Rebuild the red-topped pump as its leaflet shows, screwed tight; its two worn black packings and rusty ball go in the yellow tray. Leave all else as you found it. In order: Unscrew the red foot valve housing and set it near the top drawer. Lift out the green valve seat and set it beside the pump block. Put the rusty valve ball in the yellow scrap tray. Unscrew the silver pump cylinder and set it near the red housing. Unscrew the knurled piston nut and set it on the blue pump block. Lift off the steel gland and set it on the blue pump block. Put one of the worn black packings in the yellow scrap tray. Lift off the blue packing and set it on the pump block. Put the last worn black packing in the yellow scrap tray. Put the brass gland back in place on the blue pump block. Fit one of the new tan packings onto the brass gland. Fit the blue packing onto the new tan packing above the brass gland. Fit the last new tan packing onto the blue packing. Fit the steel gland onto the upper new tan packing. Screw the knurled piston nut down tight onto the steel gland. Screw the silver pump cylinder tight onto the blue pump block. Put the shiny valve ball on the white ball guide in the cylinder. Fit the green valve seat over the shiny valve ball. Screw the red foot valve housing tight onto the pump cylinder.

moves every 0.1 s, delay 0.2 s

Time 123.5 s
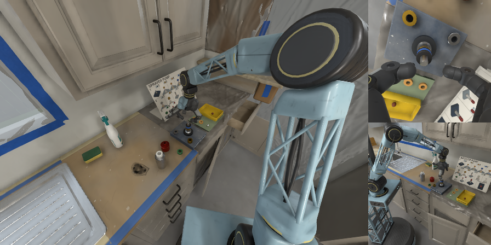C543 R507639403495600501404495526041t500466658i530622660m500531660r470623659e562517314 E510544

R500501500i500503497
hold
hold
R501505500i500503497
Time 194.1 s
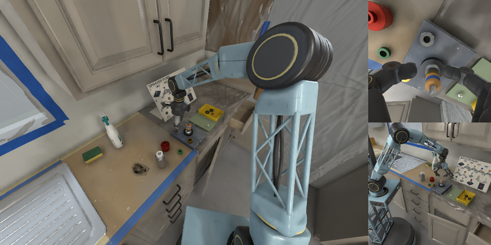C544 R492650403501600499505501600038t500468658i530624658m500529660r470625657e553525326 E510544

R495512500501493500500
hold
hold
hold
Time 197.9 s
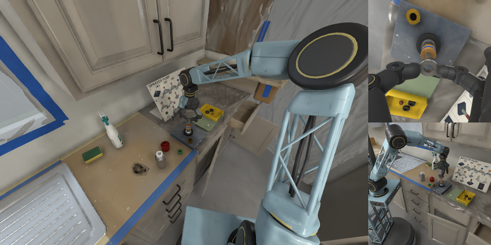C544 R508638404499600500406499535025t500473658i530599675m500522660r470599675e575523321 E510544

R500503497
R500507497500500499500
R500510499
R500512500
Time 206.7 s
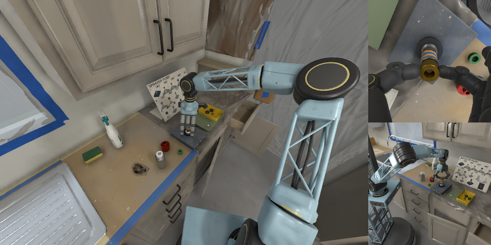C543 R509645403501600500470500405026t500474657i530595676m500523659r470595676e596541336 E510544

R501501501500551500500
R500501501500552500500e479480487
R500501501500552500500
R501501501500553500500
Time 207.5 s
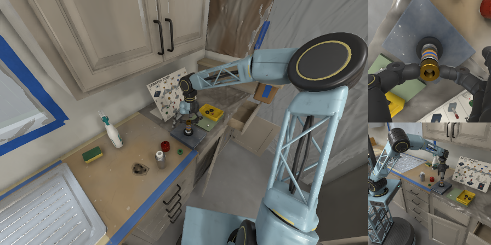C543 R508645403500600500401500516026t500474657i530595676m500523659r470595676e579526325 E510544

R501501502500551500500e481491492
R501501502500551500500
R501501502500551500500
R501501501500551500500
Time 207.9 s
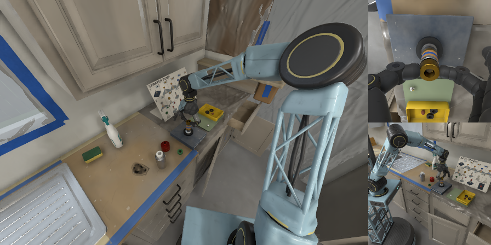C543 R508645403500600500436500577026t500474657i530595676m500523659r470595676e570522321 E510544

R502501501500551500500
R502501501500551500500e485495495
R502501501500550500500
R502502501500550501500
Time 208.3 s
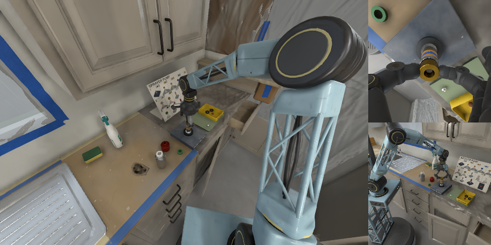C543 R508645403501600501500499600026t500474657i530595676m500523659r470595676e563519318 E510544

R502502501500550501500
R502502501500551500500
R502502501500551500500
R502502500500551500500
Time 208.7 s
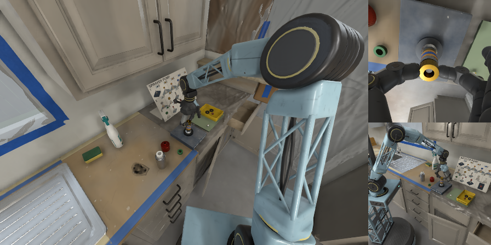C543 R508645404500600501564499577026t500473657i530595676m500522659r470595676e556518316 E510544

R502502500500550500500e488499496
R502502500499550500500
R502502500500549500500
R501502500500549500500
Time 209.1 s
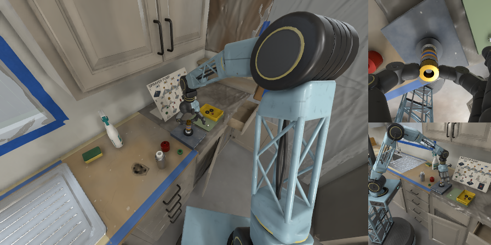C543 R509645404500600500598499518026t500473657i530595676m500522659r470595676e551517313 E510544

R501501500500548500500
R501502500500548500500
R501502500500548500500
R501501500500549500500
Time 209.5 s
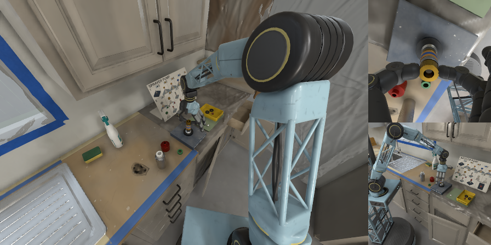C543 R509645404500600501588500453026t500473657i530595676m500522659r470595676e545516311 E510544

R501502500500547500500t500506498i500499500m500490496r500499500
R501502501500535500500t500502500m500496499e483500496
R501502501500521500500t500499500i500501500m500499500r500501500
R501502501500512500500i500501500m500499500r500501500
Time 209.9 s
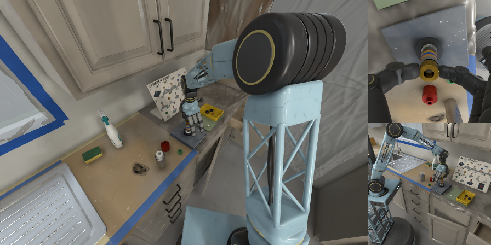C543 R509645403500600501546501411026t500473657i530594676m500523659r470594677e539515309 E510544

R501502500500510500500t500499500m500500499
R500501500500510500500t500499500m500501500
R499500500500510500500t500497500m500502500
R499500500500508500500t500495500m500503500
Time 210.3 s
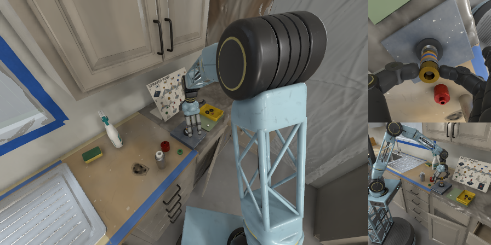C543 R509645403500600501531501405029t500472657i530596676m500524659r470596676e529516306 E510544

Rt500497500m500503500
hold
Ri500503498r500503498
Ri500516491m500501500r500515491
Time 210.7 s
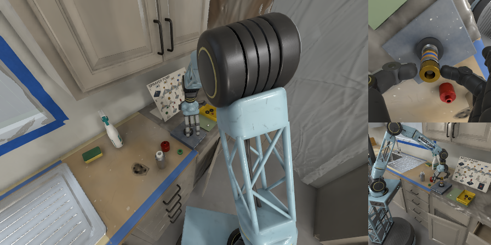C543 R509645403500600501524501403036t500468657i530596676m500528659r470596676e523517304 E510544

R500499500500498500500t500500501i500520489m500501501r500521487e496501500
R500499500500488500500i500519488m500501501r500519488
R500500500500475500500i500513490r500513490
R501500500500463500500i500505496r500509493
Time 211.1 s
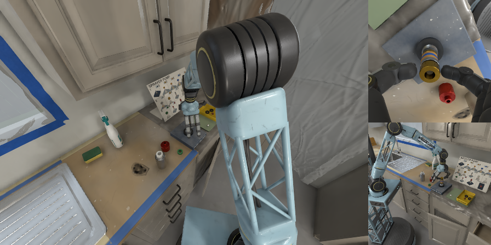C543 R509645403500600501530501405037t500468658i530616665m500529660r470615665e523517304 E510544

R501500501500456500500r500506495
R500499500500453500500i500505496r500504497
R499500500500452500500i500505496
R500500500500452500500i500504496
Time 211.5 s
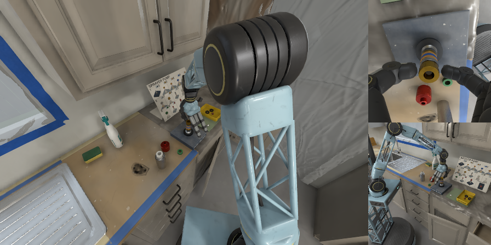C543 R509645404500600500577500436038t500468658i530621661m500529660r470624658e527516306 E510544

R500500500500452500500
R500499500500453500500
R500499500500453500500
R500500500500453500500
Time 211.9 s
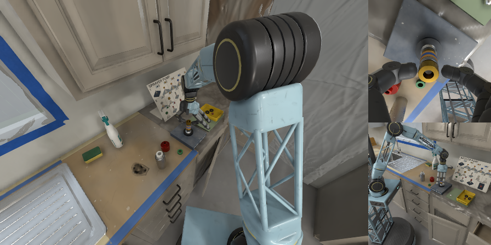C544 R509645404501600500600499497038t500468658i530624657m500529660r470625657e532516307 E510544

R500500500500452500500
R500500500500452501500
R500500500500452501500
R500500500500453500500
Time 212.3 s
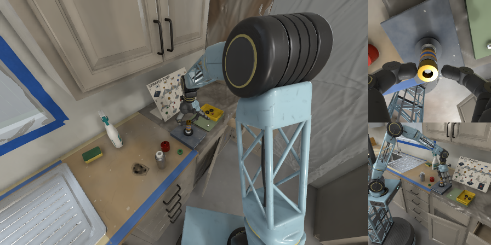C543 R509645404501600500580499560038t500468658i530624657m500529660r470625657e537516309 E510544

R499500500500453500500
R500500500500452500500
R501500500500452500500
R500500499500452500500
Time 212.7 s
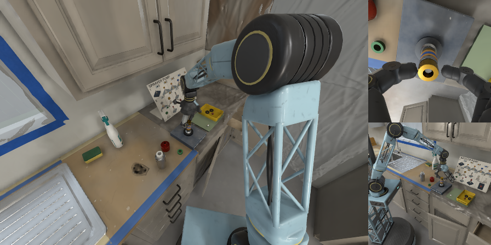C543 R509645404501600500526499596038t500468658i530624657m500529660r470625657e542516311 E510544

R499499499500453500500
R500500500500453500500
R501500500500453500500
R500500499500452500500
